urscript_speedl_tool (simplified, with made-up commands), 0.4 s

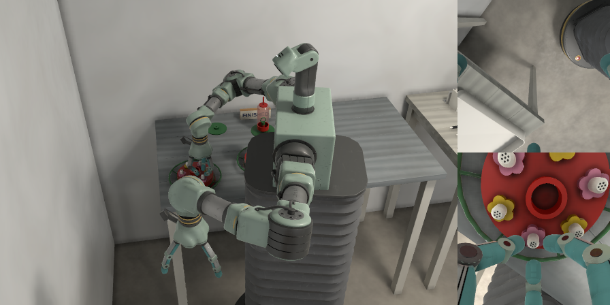R -131 1271 1536, 0 100 -1, 92 0 40, 24, tips 0 -20 146, 18 10 146, -17 10 146. L -114 1035 882, 0 100 0, 11 0 99, 142, tips 0 82 147, 71 -41 147, -71 -41 147. Base. Camera 1352, -1 61 79, 100 2 0

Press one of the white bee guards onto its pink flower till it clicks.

right: speedl(in_tool([-0.002, 0.000, -0.002, 0.00, 0.00, 0.00]), a=5)
right: rq_move(213)
right: set_thumb([0.000, 0.003, 0.000])
right: set_index([-0.004, -0.002, 0.000])
right: set_middle([0.003, -0.001, 0.000])
left: speedl(in_tool([0.000, 0.000, 0.000, 0.00, 0.00, 0.00]), a=5)
left: rq_move(0)
left: set_thumb([0.000, 0.000, 0.000])
left: set_index([0.000, 0.000, 0.000])
left: set_middle([0.000, 0.000, 0.000])
set_base([0.000, 0.000, 0.000])
